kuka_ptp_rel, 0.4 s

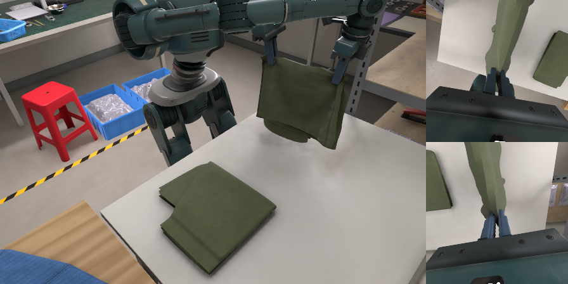R joints 105 -18 -104 37 -62 96 -134, 501 107 1091, -13 -2 -99, -12 99 0, 8. L joints 135 27 -111 136 -71 68 106, 294 84 1090, 21 3 -98, 11 -99 -1, 7. Torso joints 439. Base. Camera 850 -671 1525, -58 51 -63, 69 72 -4

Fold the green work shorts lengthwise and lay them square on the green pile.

R: GRIP(6.9)
L: GRIP(6.3)
